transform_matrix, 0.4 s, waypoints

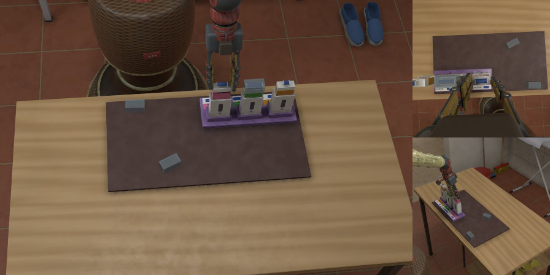R 579 142 1016, 24 -3 -97, -12 -99 0, 48. Camera 1551 -171 2442, -49 14 -86, 21 98 4
matrix: 0.962 -0.118 0.245 0.579 -0.113 -0.993 -0.034 0.142 0.247 0.004 -0.969 1.016; gripper: 0.048

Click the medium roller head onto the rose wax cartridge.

matrix: 0.963 -0.118 0.242 0.578 -0.114 -0.993 -0.031 0.142 0.244 0.003 -0.970 1.006; gripper: 0.037
